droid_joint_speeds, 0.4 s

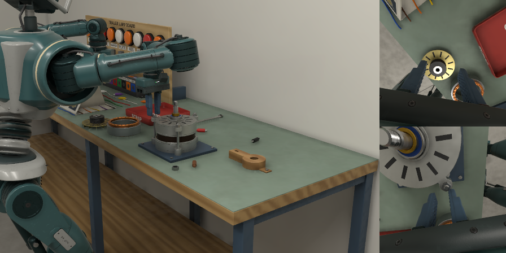R joints 102 36 -99 116 97 -84 -18, 388 -106 969, 1 0 -100, -99 -11 -1, 22. L joints 100 67 -88 121 99 -97 -80, 379 275 1018, 2 0 -100, 71 -71 1, 56. Torso joints 381. Base. Camera -466 -1493 1412, 56 77 -29, 81 -59 0

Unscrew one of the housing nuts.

[-0.01, 0.21, 0.00, 0.02, -0.02, -0.04, -0.18, 0.80, 0.00, 0.00, 0.00, -0.01, 0.00, 0.00, -0.01, 0.49, 0.000, 0.000, 0.000, 0.000]
